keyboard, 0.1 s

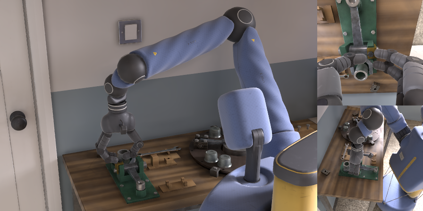R -136 797 1462, 0 100 0, -97 0 -24, 15, tips 0 -20 159, 15 18 160, -15 17 160. Camera 877, 0 38 92, 100 1 0

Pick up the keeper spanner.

> d2 r5 w3 q1
